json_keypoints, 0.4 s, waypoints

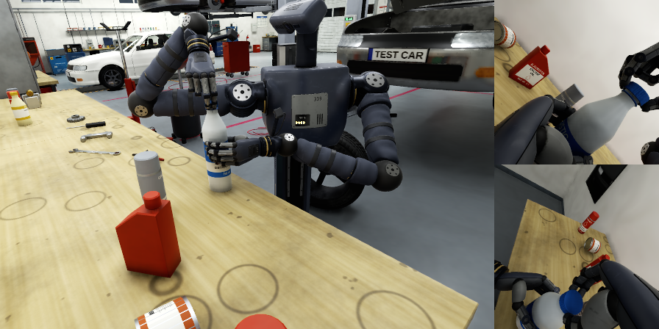R 258 -325 277, 0 0 -100, 100 10 0, 29, tips 15 23 124, 24 67 125, 6 65 125, -10 40 64, -21 39 57. L 253 -324 158, -42 -90 5, -91 42 -5, 51, tips 15 -14 124, 21 -80 125, 5 -80 125, -12 -79 121, -28 -79 109. Camera 1066 -280 456, -91 6 -42, 8 100 -5
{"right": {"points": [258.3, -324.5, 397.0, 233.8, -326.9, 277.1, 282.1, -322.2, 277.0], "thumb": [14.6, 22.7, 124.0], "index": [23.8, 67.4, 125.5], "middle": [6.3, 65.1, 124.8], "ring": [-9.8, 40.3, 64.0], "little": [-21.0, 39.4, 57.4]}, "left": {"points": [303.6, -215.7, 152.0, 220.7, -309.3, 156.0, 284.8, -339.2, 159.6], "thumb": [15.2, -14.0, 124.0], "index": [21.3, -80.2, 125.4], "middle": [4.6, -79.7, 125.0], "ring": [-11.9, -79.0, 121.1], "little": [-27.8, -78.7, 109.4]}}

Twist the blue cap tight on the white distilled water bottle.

{"right": {"points": [256.6, -324.3, 397.2, 244.1, -313.9, 277.2, 269.9, -334.2, 277.3], "thumb": [18.0, 53.8, 113.1], "index": [21.8, 50.2, 119.9], "middle": [5.5, 50.9, 118.1], "ring": [-9.7, 40.2, 59.8], "little": [-20.5, 39.5, 54.7]}, "left": {"points": [303.7, -215.8, 151.7, 227.4, -312.5, 156.3, 278.4, -336.2, 159.0], "thumb": [16.1, -54.1, 112.0], "index": [20.7, -56.7, 120.6], "middle": [4.9, -68.1, 122.3], "ring": [-12.0, -73.8, 120.4], "little": [-28.2, -74.9, 109.7]}}
